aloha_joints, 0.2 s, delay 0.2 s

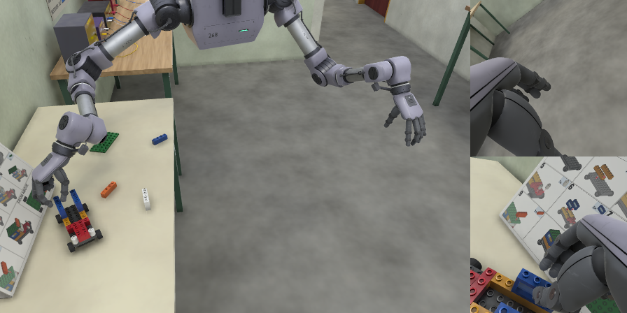R joints -14 63 92 17 -60 97, 438 -692 102, 26 -4 -96, 28 -95 11, 21, tips 15 29 124, 22 65 125, 5 64 125, -11 40 66, -27 38 59. L joints 26 26 93 25 -82 1, 592 425 134, 0 0 -100, -100 0 0, 96, tips 15 12 123, 26 -105 124, 5 -106 125, -16 -106 122, -40 -102 103. Torso joints 387. Base. Camera 1315 -492 846, -72 30 -62, 39 92 0
[0.451, 0.447, 1.627, 0.443, -1.427, 0.024, 1.00, 0.015, 0.012, 0.123, 0.026, -0.105, 0.124, 0.005, -0.106, 0.125, -0.016, -0.106, 0.122, -0.040, -0.102, 0.103, -0.238, 1.104, 1.612, 0.301, -1.050, 1.701, 0.21, 0.015, 0.029, 0.124, 0.022, 0.065, 0.125, 0.005, 0.064, 0.125, -0.011, 0.040, 0.066, -0.027, 0.038, 0.059, 0.387, 0.000, 0.000, 0.000]

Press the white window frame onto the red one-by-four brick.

[0.451, 0.447, 1.627, 0.443, -1.427, 0.024, 1.00, 0.015, 0.012, 0.123, 0.026, -0.105, 0.124, 0.005, -0.106, 0.125, -0.016, -0.106, 0.122, -0.040, -0.102, 0.103, -0.328, 1.238, 1.666, 0.378, -1.037, 1.806, 0.22, 0.015, 0.028, 0.124, 0.022, 0.065, 0.125, 0.005, 0.064, 0.125, -0.011, 0.040, 0.066, -0.027, 0.038, 0.059, 0.387, 0.000, 0.000, 0.000]
